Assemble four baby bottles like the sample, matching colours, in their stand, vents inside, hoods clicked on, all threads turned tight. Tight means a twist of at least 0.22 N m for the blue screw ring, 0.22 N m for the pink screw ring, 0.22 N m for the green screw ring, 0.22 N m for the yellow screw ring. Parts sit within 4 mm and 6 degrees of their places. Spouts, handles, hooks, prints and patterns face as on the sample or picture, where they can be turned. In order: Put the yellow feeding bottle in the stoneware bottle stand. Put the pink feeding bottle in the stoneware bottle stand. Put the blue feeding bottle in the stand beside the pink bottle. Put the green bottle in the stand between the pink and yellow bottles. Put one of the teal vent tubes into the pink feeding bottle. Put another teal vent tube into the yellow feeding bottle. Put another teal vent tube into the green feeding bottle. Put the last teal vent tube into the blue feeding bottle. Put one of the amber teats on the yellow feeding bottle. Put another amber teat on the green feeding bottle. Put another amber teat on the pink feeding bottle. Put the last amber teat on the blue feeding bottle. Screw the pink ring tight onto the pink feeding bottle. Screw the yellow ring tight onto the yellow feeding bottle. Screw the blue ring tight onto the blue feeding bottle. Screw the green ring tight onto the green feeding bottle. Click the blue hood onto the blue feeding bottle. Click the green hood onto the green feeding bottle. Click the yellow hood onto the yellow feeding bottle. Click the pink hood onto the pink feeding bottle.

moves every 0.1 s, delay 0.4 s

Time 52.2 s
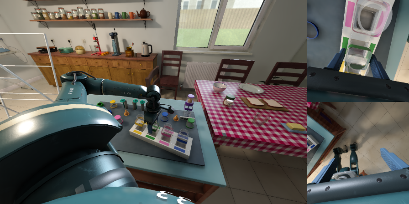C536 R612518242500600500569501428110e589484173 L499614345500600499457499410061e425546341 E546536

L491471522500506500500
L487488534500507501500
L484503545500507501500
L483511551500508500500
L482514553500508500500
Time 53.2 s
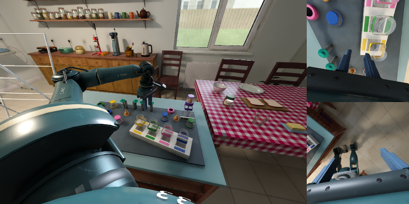C536 R612518242500600501569501428110e589484173 L491596371500600499441499419033e422543340 E546536

L487516538501507500500
L492512525501504500500
L497506511
hold
hold
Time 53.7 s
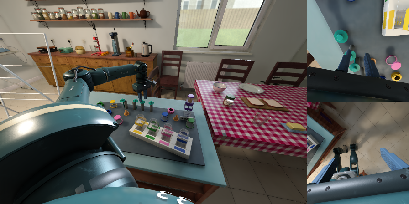C536 R612518242500600501569501428110e589484173 L480604400500600499429500430033e431544344 E546536

L500509500
L501517501
L501515501
L501508501
L500503500
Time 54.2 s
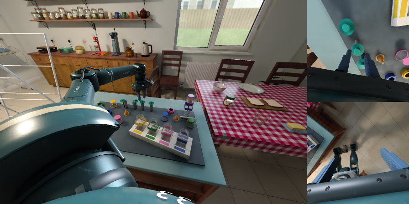C536 R612518242500600501569501428110e589484173 L479607404500600500427500431033e433545345 E546536

hold
L500500500
L500500500500501500482
hold
L500501500500500500500
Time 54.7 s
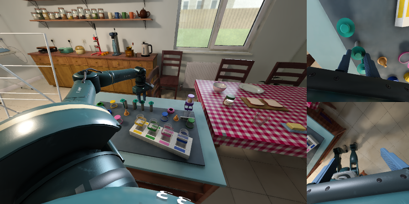C536 R612518242500600500569501428110e589484173 L479612404500600500427500431033e434546345 E546536

hold
hold
hold
L500500500500500500497
hold
